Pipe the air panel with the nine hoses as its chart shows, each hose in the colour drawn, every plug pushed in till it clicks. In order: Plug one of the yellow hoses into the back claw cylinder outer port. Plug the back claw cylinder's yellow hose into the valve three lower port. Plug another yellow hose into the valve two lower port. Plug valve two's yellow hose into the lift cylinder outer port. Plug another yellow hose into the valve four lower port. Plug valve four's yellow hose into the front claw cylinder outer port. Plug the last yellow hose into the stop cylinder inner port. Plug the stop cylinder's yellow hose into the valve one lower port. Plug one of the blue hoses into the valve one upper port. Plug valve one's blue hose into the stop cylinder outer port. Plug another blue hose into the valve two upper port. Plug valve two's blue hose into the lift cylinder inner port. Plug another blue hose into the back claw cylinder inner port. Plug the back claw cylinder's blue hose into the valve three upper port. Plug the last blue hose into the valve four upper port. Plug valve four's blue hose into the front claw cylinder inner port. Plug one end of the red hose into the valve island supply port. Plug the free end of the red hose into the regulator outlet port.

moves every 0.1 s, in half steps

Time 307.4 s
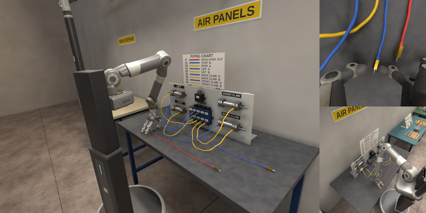C518 R472671612500600500423500437024t500475658i530625657m500523660r470623659e503516575

R507488504
R506478492500502500500
R509472481500512500500
R511472474500520500500
R507482481500514500500
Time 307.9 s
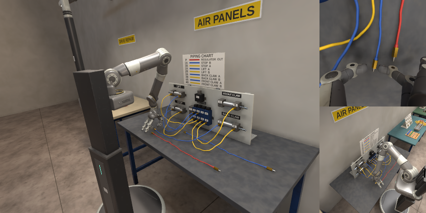C518 R474666609500600500417500444024t500475658i530625657m500523660r470623659e504511569

R502494493500506500500
hold
hold
hold
R498512492500508500500
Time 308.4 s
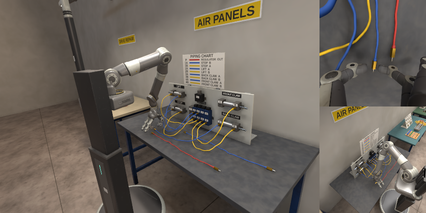C518 R474665608500600500416500446024t500475658i530625657m500523660r470623659e504510568

R494524487500516500500
R495530489500512500500
R498528494
R500516500
R498504501
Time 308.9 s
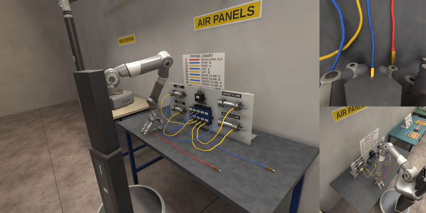C518 R474671606500600500412500453024t500475658i530625657m500523660r470623659e506517567

hold
hold
hold
Rt500505500m500495500r500502498
hold
Rm500495500
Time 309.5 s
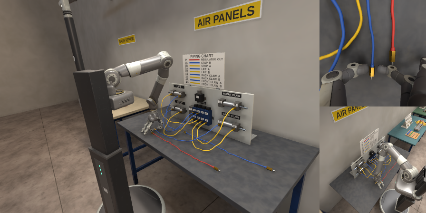C518 R473671606500600500412500452018t500478658i530625657m500519660r470622659e506517567

Rt500503500m500495500
Rt500503500m500495500
Rt500503500m500495500
Rt500504500m500495500
Rt500504500m500495500
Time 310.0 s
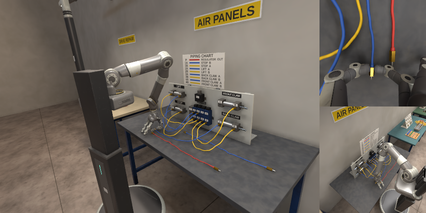C518 R473671606500600500412500452008t500482658i530625657m500513660r470622659e506517567

Rt500500499m500499500
Rt500506496i500497503m500489493r500501499
Rt500512492i500493506m500480486r500497502
Rt500517489m500473480r500494505
Ri500492506r500492506
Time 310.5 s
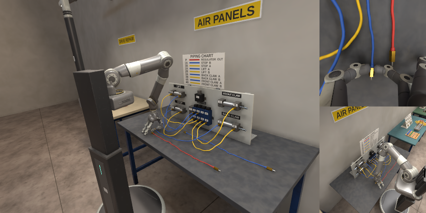C518 R473671606500600500412500452006t500483658i530619662m500512660r470616664e506517567

Rt500518489i500492506m500472480r500494504
Ri500492506r500496503
Ri500492505r500497502
Ri500492505
Ri500492505r500497502
